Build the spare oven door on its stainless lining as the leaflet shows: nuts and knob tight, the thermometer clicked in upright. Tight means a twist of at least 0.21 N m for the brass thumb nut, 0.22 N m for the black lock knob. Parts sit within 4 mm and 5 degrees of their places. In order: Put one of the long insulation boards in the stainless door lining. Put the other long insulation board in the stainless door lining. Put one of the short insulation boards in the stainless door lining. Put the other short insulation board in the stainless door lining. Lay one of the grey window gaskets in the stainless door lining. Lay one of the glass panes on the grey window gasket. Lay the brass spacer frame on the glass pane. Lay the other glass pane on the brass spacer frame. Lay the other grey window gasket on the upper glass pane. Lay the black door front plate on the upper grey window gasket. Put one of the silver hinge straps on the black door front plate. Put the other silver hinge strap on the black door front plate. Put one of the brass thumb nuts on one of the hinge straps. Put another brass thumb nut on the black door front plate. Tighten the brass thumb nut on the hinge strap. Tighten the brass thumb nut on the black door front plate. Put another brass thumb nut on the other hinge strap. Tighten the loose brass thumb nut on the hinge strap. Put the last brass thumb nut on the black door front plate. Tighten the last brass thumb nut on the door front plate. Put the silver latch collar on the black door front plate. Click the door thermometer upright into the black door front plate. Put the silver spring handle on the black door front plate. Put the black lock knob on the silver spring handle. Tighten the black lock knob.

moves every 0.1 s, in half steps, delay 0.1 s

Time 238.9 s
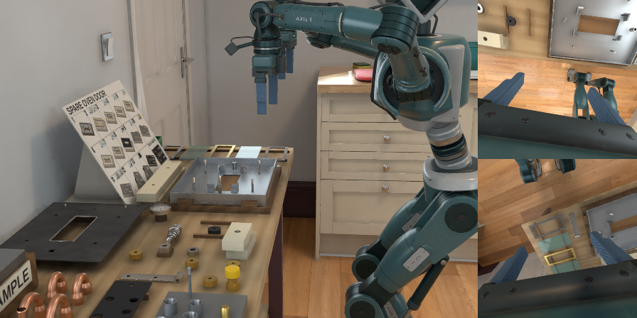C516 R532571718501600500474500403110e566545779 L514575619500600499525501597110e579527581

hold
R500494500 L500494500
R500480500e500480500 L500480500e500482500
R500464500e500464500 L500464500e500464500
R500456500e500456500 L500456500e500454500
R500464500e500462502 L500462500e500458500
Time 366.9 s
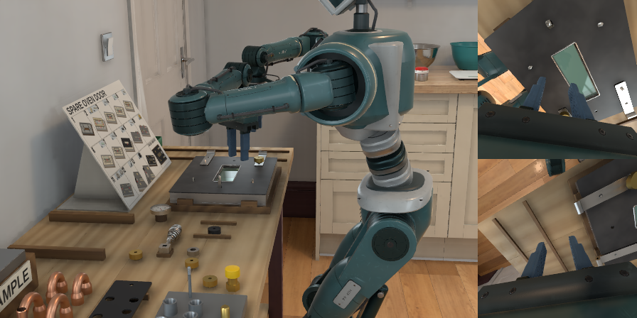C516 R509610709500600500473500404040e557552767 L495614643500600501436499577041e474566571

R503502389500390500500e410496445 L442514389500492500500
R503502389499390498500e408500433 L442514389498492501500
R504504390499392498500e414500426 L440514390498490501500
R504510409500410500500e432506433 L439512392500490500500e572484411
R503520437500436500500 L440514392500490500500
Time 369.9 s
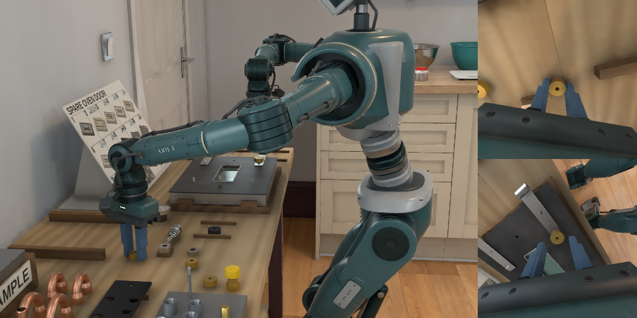C516 R511614671500600500586500449040e527554745 L444638548500600500418500557027e510562521

R500540500 L517456560498496501500
R500540500500500500476 L526462597500492500500
R499530498 L533470622500490500500e470500517
L535476628499490498500
L535476630500490500500
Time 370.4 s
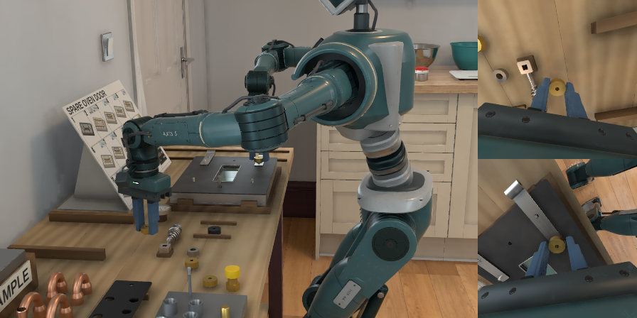C516 R511622671500600500586500449032e527559744 L448630563499600500416499554027e507561523

L535480628502490499500
L533478628502490499500
L535478628500488500500e434512566
L535476630500488500500e432510577
L535478630500490500500e433506585
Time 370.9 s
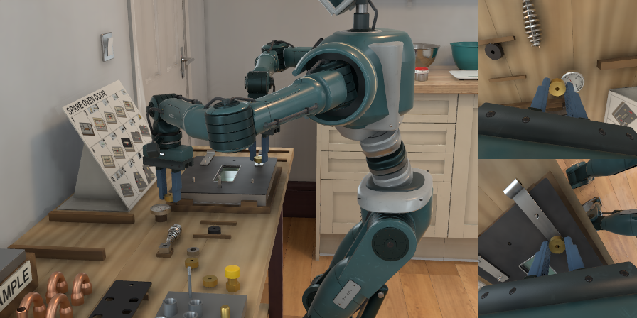C516 R510623671500600500586500449026e526559744 L457624601500600500410500545027e493565535

L535480628502490499500
L533480624500490500500
L527488607500490500500
L522500579
L512510545502496499500
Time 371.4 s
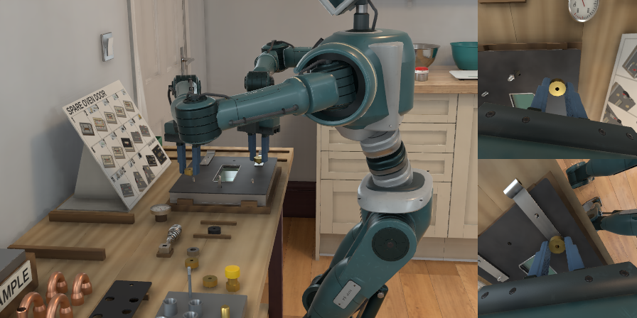C516 R510623671500600500586500449026e526559744 L466619633500600499407500536027e477567560

L504514518
L501512502
hold
hold
hold
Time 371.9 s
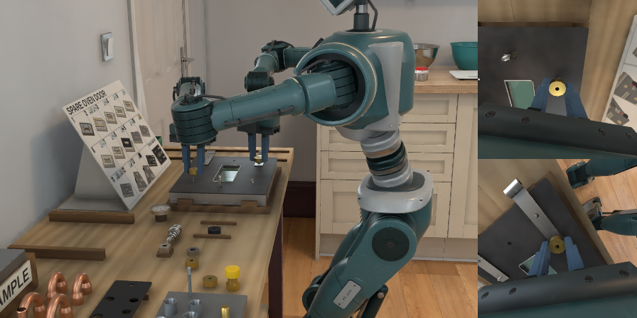C516 R510623671500600500586500449026e526559744 L467621639500600500406500535027e476569565

L497502499
L496506499
L496510499
L498512501
L500512500
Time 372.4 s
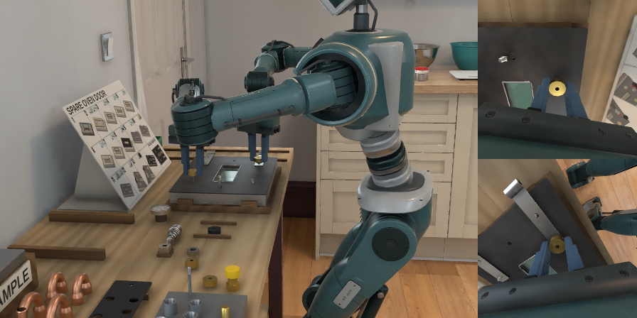C516 R510623671500600500586500449025e526559744 L467622639500600500406500535027e476569565

L500510500
L500510500
hold
hold
R502502499500548500500 L500502500500548500500
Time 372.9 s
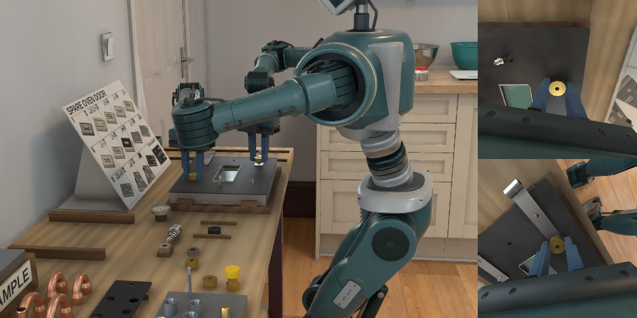C516 R510623671500600500586500449025e527559744 L467625639500600500406500535026e476570565

R502502499500596500500 L500502500500594500500e498488501
R502502499500618500500 L500502500500618500500
R502502499498620501500 L500502500500620500500
R502502499498622501500 L500502500500620500500
R502502499498622501500 L500502500498620501500e497486499
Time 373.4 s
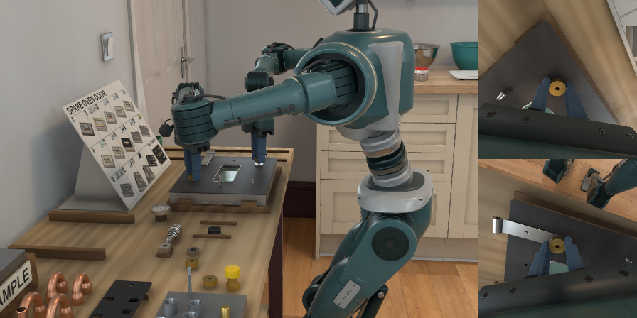C516 R510623671500600500538500408025e527561744 L467625639500600500446500584026e476569565

R502502499498622501500 L500502500498620501500
R503502497498622501500 L500502500498620501500
R503500497498620501500e501506502 L500502500500620500500
R501500497496620501500 L500500500500618500500
R501500497496622501500 L500500500498618501500e498488501
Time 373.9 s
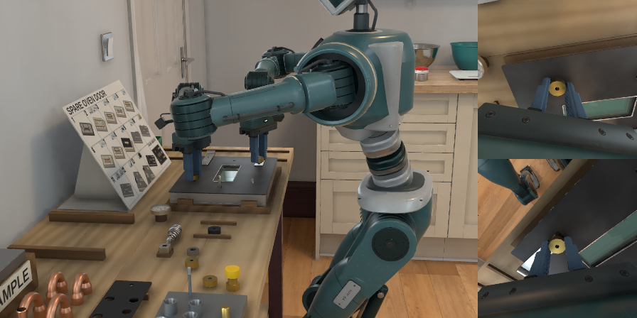C516 R510623671500600501429501430025e527564744 L467625639500600500557500582026e475566565

R501500497496622501500 L500500500498620501500
R501500496498622501500 L499500498498620501500
R501500496499622503500 L499500498500620500500
R501500496499622503500 L499500498500620500500e499490498
R499500496499620503500 L499500498499618503500
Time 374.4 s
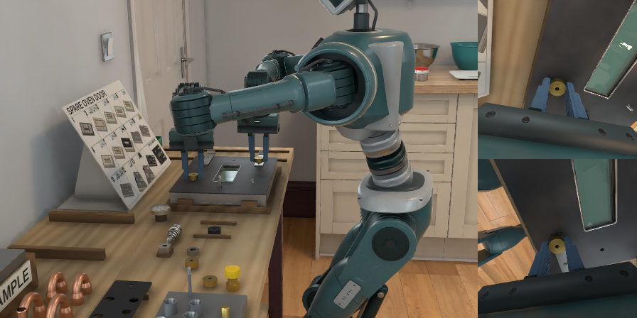C516 R511623671500600501405500531025e528567744 L467625639501600500599499488026e475565565

R499500496499620503500 L499500498499618503500
R499500498499622503500 L499500498498620501500
R499500498499622503500 L497500499500620500500e499488498
R497500499499622503500 L497500499500620500500
R497500499499620503500 L497500499498620501500
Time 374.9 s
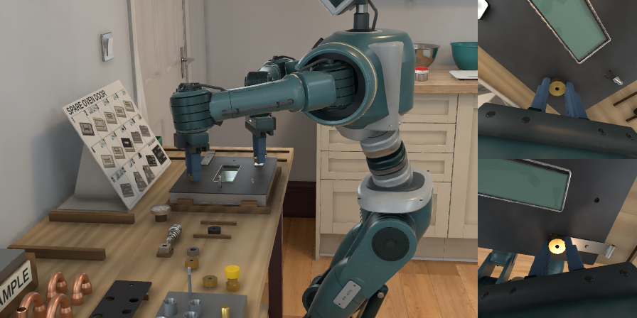C516 R511623671501600501482500598025e528572744 L467625639500600500537500407026e475563565

R497500499499620503500 L497500499498618501500
R497500499499620503500 L497500499498618501500
R498500501499622503500 L498500501498620501500e499492498
R498500501498622501500 L498500501499620503500
R498500501498604501515 L498500501500604500515
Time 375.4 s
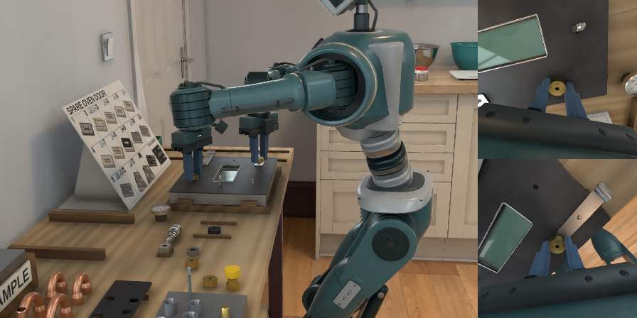C516 R511623671501600500579499562025e529577743 L467625639500600500436500423026e475561565

R498500501501522502509 L498500501500524500508
R500500500500434500500 L500500500500436500500e500500500
R502500499500388500500 L502500499501388502500
R500500500500378500500 L502500499500378500500
R500500500502378499500 L500500500502376499500e500500500
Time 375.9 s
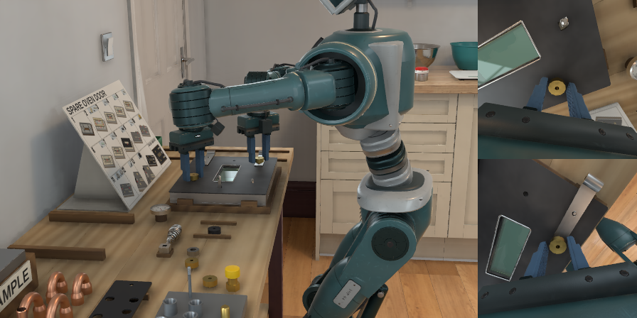C516 R511623671500600500578500563034e529577743 L467625639500600500437500422034e475561565

R500498500502378499500 L500500500502376499500
R502500499500378500500 L500500500500378500500
R500500500500378500500e498474505 L500500500500378500500
R500500500500378500500 L500500500500378500500
R500500500502378499500 L500500500500378500500
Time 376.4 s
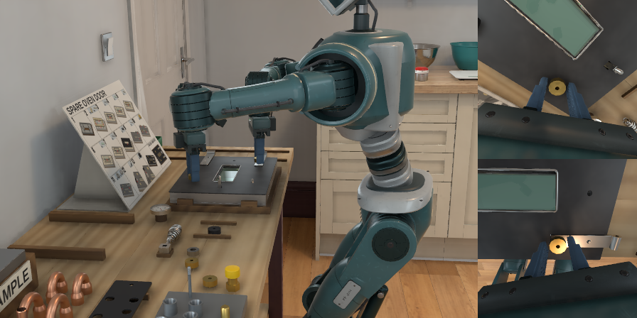C516 R511623671500600500490500599034e528572744 L467625639500600500531500405034e475563565

R500500500502378499500 L500500500500378500500
R500500500502378499500 L500500500502378499500e501504497
R500500500500376500500 L500500500502378499500
R500500500500376500500 L500500500500378500500
R500498500502378499500 L501500502500378500500
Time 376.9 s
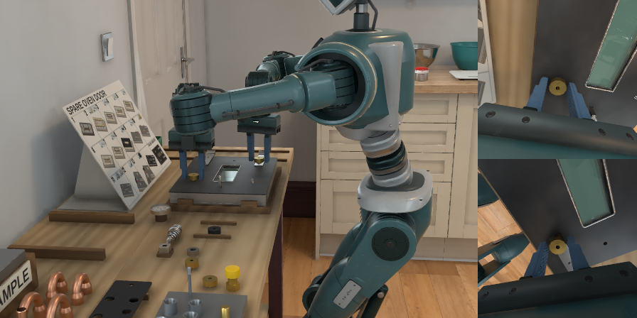C516 R511623671500600500403499525034e528567744 L467625639500600500600500495034e475564565

R500498500502378499500 L500500500500378500500e500502500
R500500500501378497500 L500500500502378499500
R500500500501378497500 L500498500502378499500
R500500500500378500500 L500500500500376500500
R500500500500378500500 L500500500500376500500e501506497
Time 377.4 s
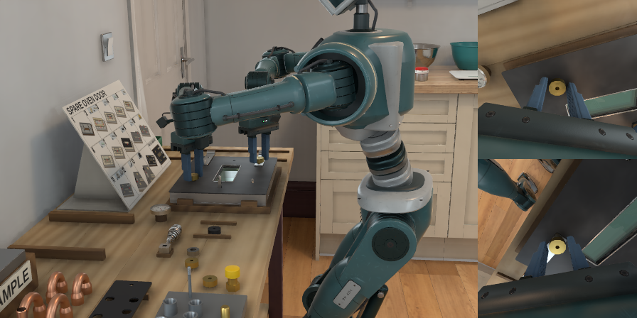C516 R511623671500600500433500425034e527564744 L467625639500600500550500587034e475566565

R500500500502378499500 L500500500502378499500
R500500500502378499500 L500500500502378499500
R500500500500378500500 L500500500500378500500
R500500500500378500500 L500500500500378500500e501506502
R500500500502378499500 L500500500500378500500
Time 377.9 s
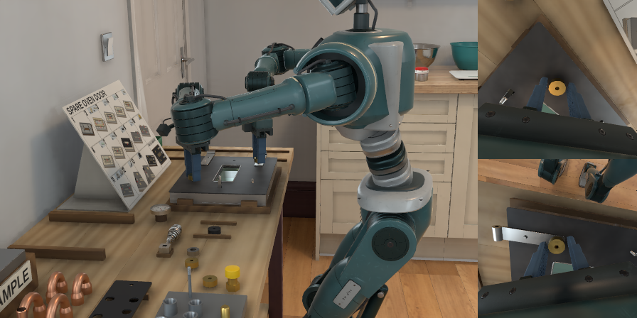C516 R511623671500600500526500403034e527561744 L467625639500600500454500589034e476569565

R500500500502394499482 L500500500502394499482
R500500500500474500500 L500500500500476500500
R500500500500564500500 L500500500500564500500e498490501
R502500499500612500500 L500500500501612502500
R501500497498622501500e501504502 L500500500500622500500
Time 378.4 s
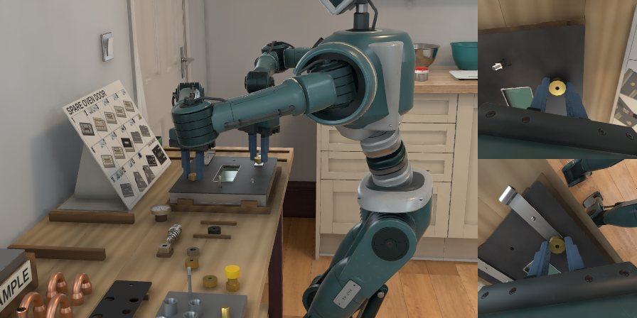C516 R511623671500600500572500431026e527560744 L467625639500600500415500552027e476570565

R501500497498624501500 L500500500498624501500e497486499
R501500497498624501500 L500500500500624500500
R501500497498624501500 L500500500500622500500
R501500497498624501500 L500500500498622501500
R501500497498624501500 L500500500498622501500
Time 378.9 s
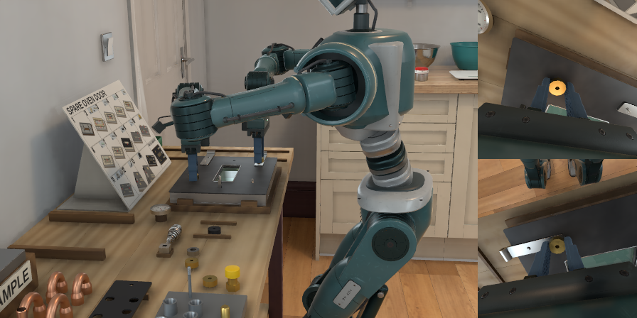C516 R511623671500600500483500402025e527562744 L467625639500600500497500600027e476567565

R501500497498624501500 L500500500498622501500e498488501
R501500497497624503500 L500500500500622500500
R499500498497622503500 L500500500500624500500
R499500498499622503500 L500500500499624503500
R499500498498624501500 L500500500499622503500e498490501
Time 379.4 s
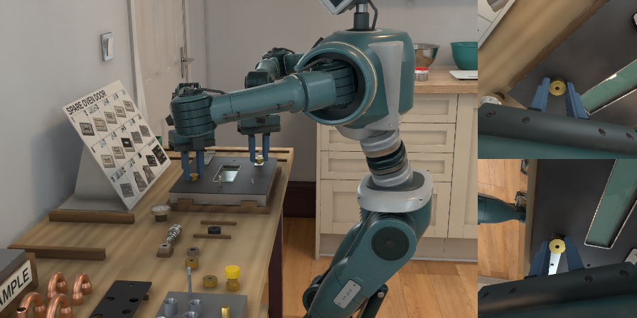C516 R511623671500600500404500471025e527565744 L467625639501600500587499548027e475565565

R499500498499622503500 L500500500498622501500
R499500498499622503500 L500500500498622501500
R499500498499622503500 L500500500500622500500
R499500498499624503500 L500500500500622500500e499488498
R499500498499624503500 L500500500500622500500
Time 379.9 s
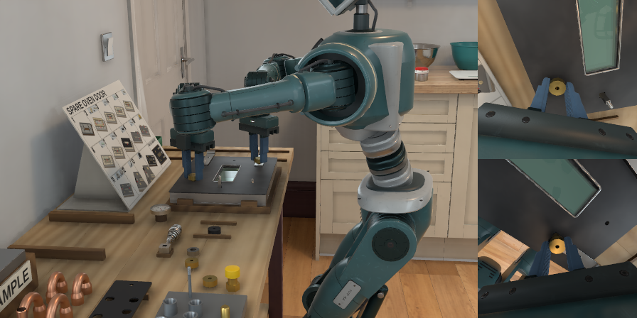C516 R511623671501600501439500580025e528570744 L467625639500600500576500435027e475564565

R499500498499622503500 L500500500500624500500
R499500498499622503500 L500500500498624501500
R499500498499622503500 L500500500498622501500
R500500500498622501500e504514499 L500500500500622500500e501490502
R500500500498622501500 L500500500500622500500
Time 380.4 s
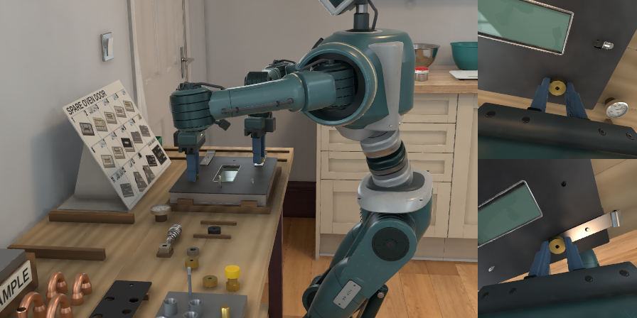C516 R511623671500600501544499590025e529575743 L467625639500600500476500403027e475562565

R500500500499622503500 L500500500498622501500
R500500500499616503500 L500500500498614501500
R500500500498574501500 L500500500500574500500
R500500500498530501500 L500500500500530500500
hold
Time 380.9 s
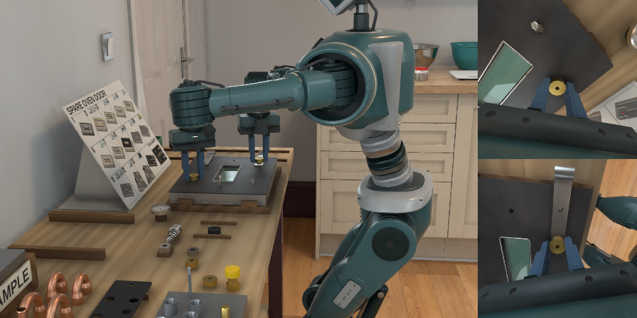C516 R511623671501600500599499515025e530579743 L467625639500600500407500464027e475561565

hold
R500500500500450500515 L500500500500450500514e500498500
R500500500500402500509 L500500500500402500508
R500500500500378500500 L500500500500380500500
R500500500500378500500 L500500500501378502500e500502500
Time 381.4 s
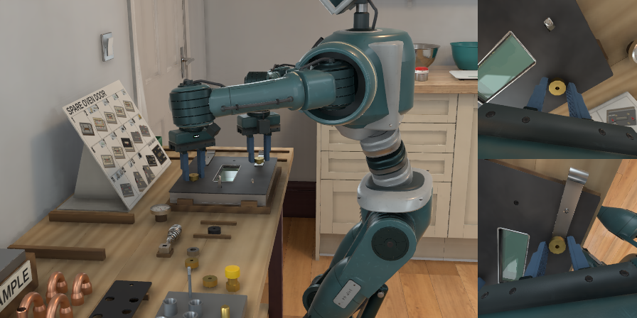C516 R511623671500600500589499545034e530578743 L467625639500600500422500437035e475561565

R500498500500378500500 L500500500501378502500
R500500500500378500500 L500500500502378499500
R500500500502378499500 L500502500502378499500e500502500
R499500498502378499500 L497500499500378500500
R500500500500378500500 L500498500500378500500
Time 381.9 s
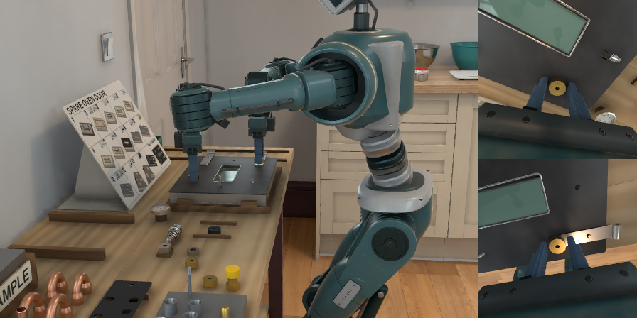C516 R511623671500600500501500600034e528573744 L467625639500600500520500402035e475562565

R500500500500378500500 L500500500502378499500
R500500500500378500500 L500500500502378499500
R500500500500378500500 L500500500500378500500e500502500
R500500500500378500500 L500500500500376500500
R500500500502378499500 L501500502502378499500
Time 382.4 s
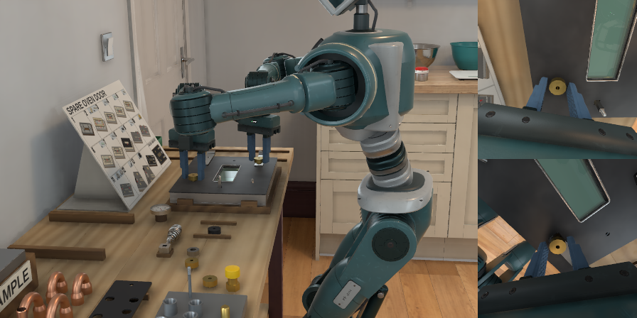C516 R511623671500600500411500546034e528569744 L467625639500600500596500474035e475564565

R500500500502376499500 L500502500502378499500
R499500498500378500500e498478501 L499500498500378500500e500504500
R500500500500378500500 L500500500500378500500
R500500500502378499500 L501500502502378499500
R500500500502378499500 L500500500502376499500
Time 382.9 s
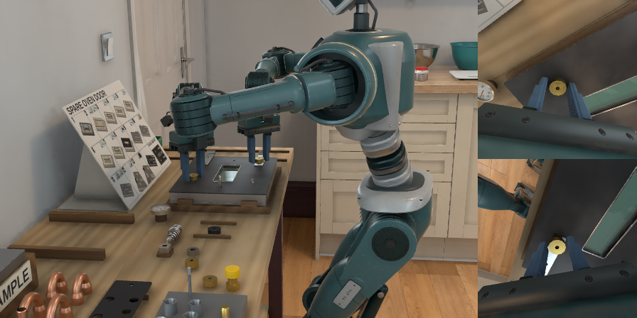C516 R511623671500600500419499442034e527564744 L467625639500600500567500574035e475566565

R500500500502378499500 L500500500502376499500e501504497
R500500500500378500500 L500500500502378499500
R500500500500378500500 L500500500500378500500
R500500500502376499500 L500500500500378500500
R500500500502376499500 L500500500502378499500e501504497
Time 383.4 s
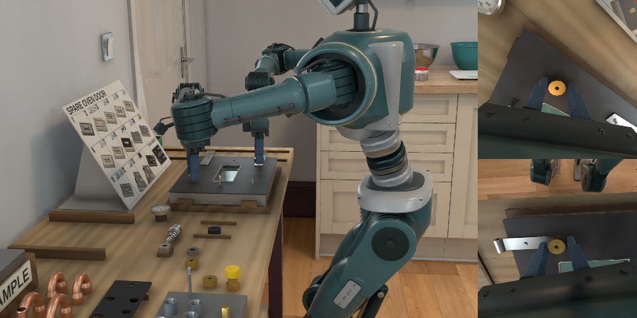C516 R511623671500600499504499400034e527561744 L467625639500600500475500597035e476568565

R500500500502378499500 L500500500502378499500
R500498500502394499482 L500500500500394500482
R500500500500476500500 L500500500500476500500
R500500500500564500500 L500500500500564500500
R503502501499612498500 L498500501500612500500
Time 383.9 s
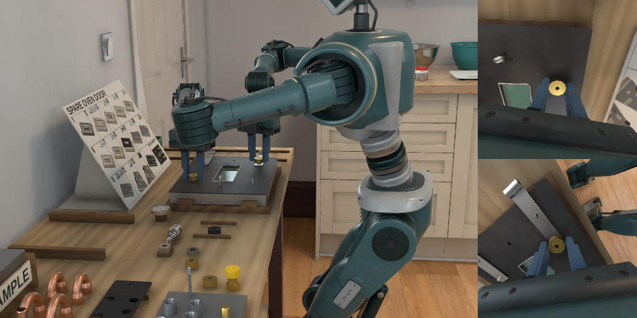C516 R510623671500600500583500445026e526559744 L467625639500600500407500536027e476570565

R502500499498622501500 L498500501500622500500e497484499
R502500499498626501500 L500500500500624500500
R502500499498626501500 L500500500499624503500
R504500499497624499500e503510501 L500500500499622503500
R504500499497624499500 L500500500498622501500
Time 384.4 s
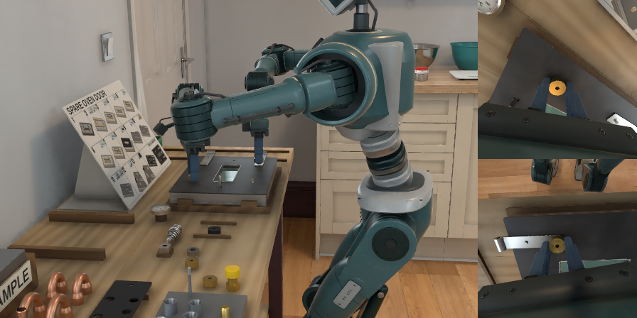C516 R510623671500600500493500400025e527562744 L467625639500600500486500599027e476567565

R503500497498624501500 L500500500498622501500
R503500497496624501500 L500500500498622501500
R503500497496624501500 L500500500500624500500e498488501
R501500497496624501500 L500500500498624501500
R501500496496624501500 L500500500498622501500
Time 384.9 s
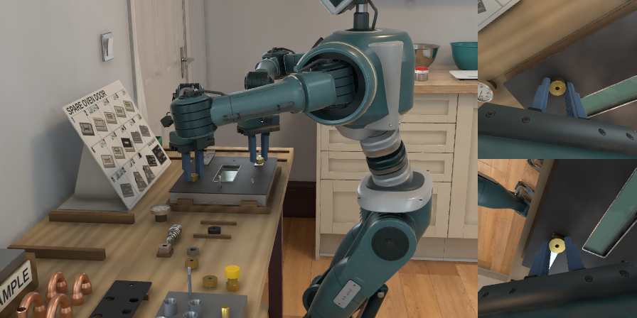C516 R510623671500600501408500461025e527565744 L467625639500600500582500557026e475566565

R501500496499624503500e500508500 L500500500498622501500
R501500496499624503500 L500500500500622500500
R499502496499624503500 L500500500500622500500e499492503
R499500496497624503500 L500500500500624500500
R499502496497624503500 L500500500500624500500
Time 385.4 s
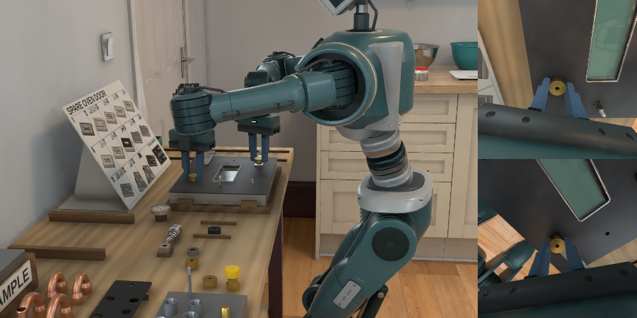C516 R511623671501600501423500564025e528568744 L467625639500600500588500453026e475564565

R497502497499626503500 L500500500498622501500e498488501
R497502499499626503500 L500500500498622501500
R497502499499624503500 L500500500498622501500
R497502499499624503500 L500500500500622500500
R497502499499626503500 L500500500500624500500e500494500
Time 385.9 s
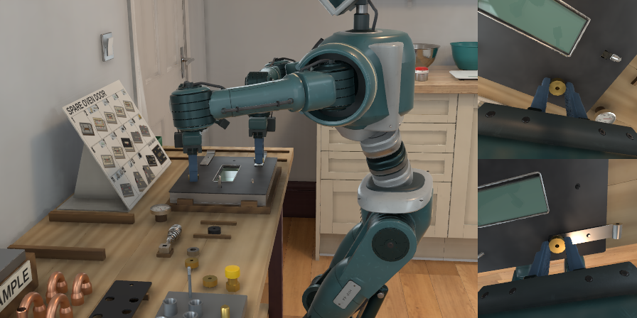C516 R511623671500600500522500598025e529574744 L467625639500600500498500400026e475562565

R498502501498626501500 L500500500498622501500
R498502501498624501500 L500500500498622501500
R498502501499606503514 L500500500498606501514
R498502501501526502509 L500500500500526500508e500496500
R500500500500436500500 L500500500500436500500
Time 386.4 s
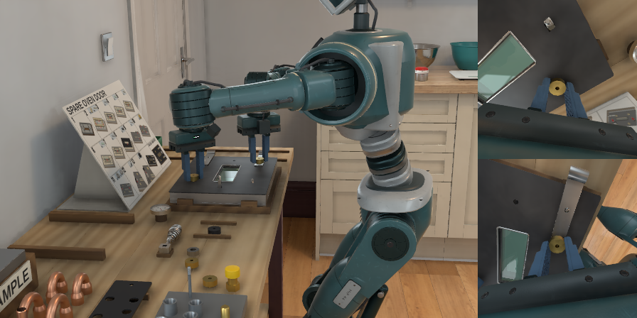C516 R511623671500600500596500528029e530579743 L467625639500600500412500453027e475561565

R500498500500388500500 L497500499500388500500
R500500500500378500500 L499502498500378500500e500504500
R500500500502376499500 L500500500500376500500
R500500500502378499500 L500500500500378500500
R500500500500378500500 L500500500502378499500
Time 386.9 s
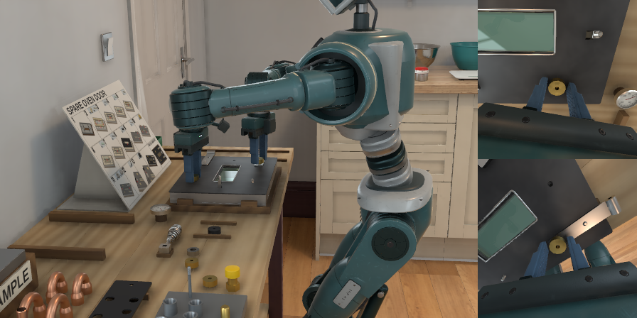C516 R511623671500600500553500585034e529575743 L467625639500600500466500406034e475562565

R500500500500378500500 L500500500501378502500e500502500
R500500500502378499500 L500500500500378500500
R500500500502378499500 L501500502500378500500
R500500500502378499500 L500500500502378499500
R500498500500378500500 L500500500502378499500e501504502
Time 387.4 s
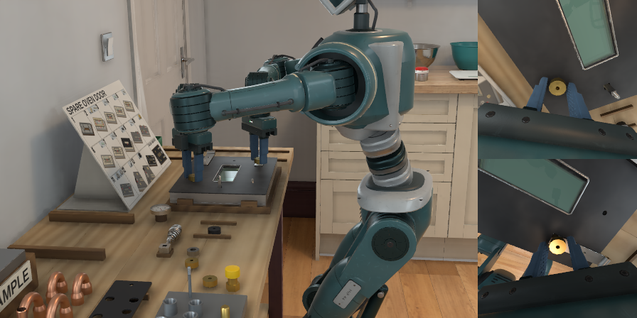C516 R511624671500600501439499580034e528570744 L467625639500600500576500435034e475564565

R500500500499378498500 L500500500500378500500
R500500500502378499500 L500500500500378500500
R500500500502378499500 L500500500502378499500e501506497
R502500499500376500500 L499500498502376499500
R500500500500378500500 L500500500500378500500
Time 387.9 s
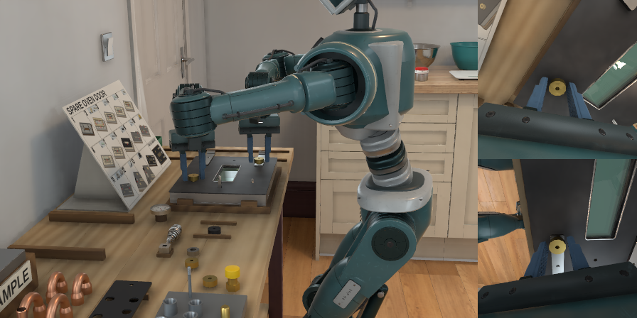C516 R511623671500600500402500482034e527566744 L467625639500600500592500538034e475565565

R500500500502378499500 L501500502500378500500
R500500500502378499500 L500500500502378499500e501504502
R500500500502378499500 L500500500502378499500
R500500500502378499500 L500500500500378500500
R500500500502376499500e497484499 L500500500500378500500
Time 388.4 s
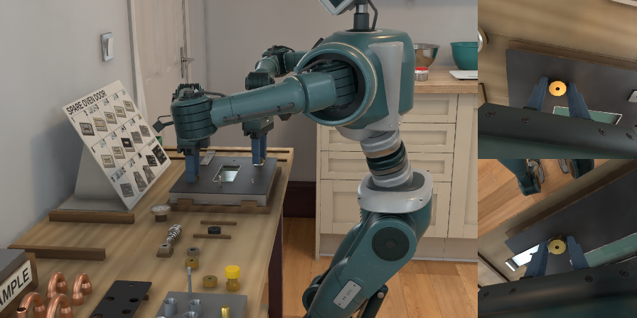C516 R511623671500600500471500404034e527563744 L467625639500600500508500600034e476567565

R500500500501378497500 L500500500502378499500
R500500500501378497500 L500500500502378499500e501504497
R500500500500378500500 L500502500500378500500
R500500500500386500500 L498500501500384500500
R500500500500426500500 L500500500500426500500
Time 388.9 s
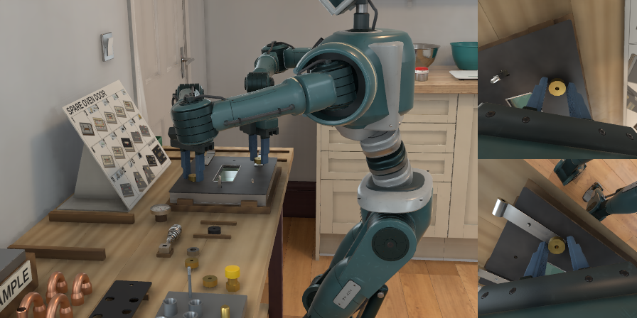C516 R511624671500600500565500424034e527560744 L467625639500600500421500561034e476569565

hold
L502500499500496500500
hold
L500500500
R500500500500508500482 L500500500500508500482
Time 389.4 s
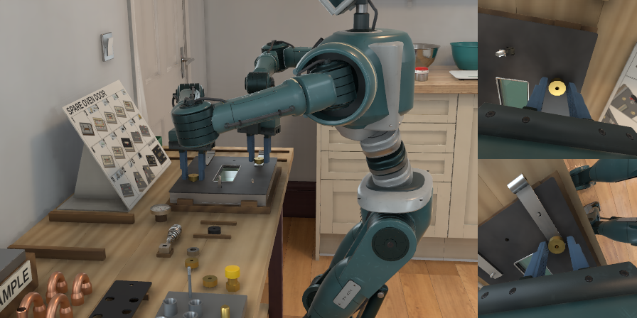C516 R511623671500600500591500458034e526559744 L467625639500600500402500521034e476570565

R500500500500548500500 L500500500500550500500
R500500500500594500500e500504500 L500500500500594500500
R500500500500618500500 L498500501500618500500
R500500500500622500500 L500500500500622500500e497484499
R500500500498622501500 L500500500500622500500
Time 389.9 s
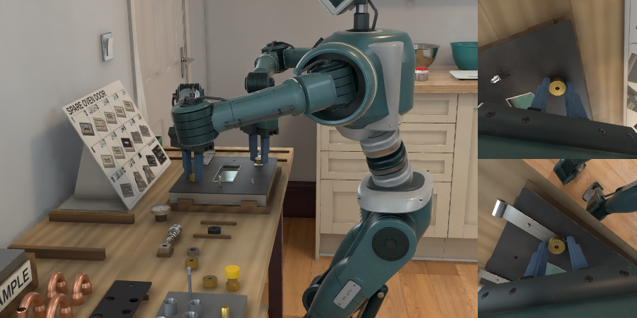C516 R511623671500600500555500417030e527560744 L467625639500600500428500570026e476570565

R502500499498622501500 L500500500499622503500
R502500499498622501500 L500500500499622503500
R501500497498622501500 L500500500500622500500e499492503
R499500498498622501500 L500500500497622499500
R499500498498622501500 L500500500498622501500
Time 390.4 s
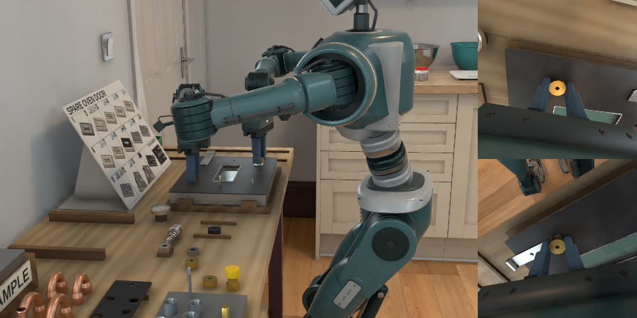C516 R511623671500600500451500413025e527563744 L467625639500600500529500596026e476567565

R499500498498622501500e503508501 L500500500500622500500e497488499
R499500498498622501500 L500500500500622500500
R499500498499622503500 L500500500498624501500
R499500498499622503500 L500500500498624501500
R499500498499622503500 L500500500498622501500e498490501
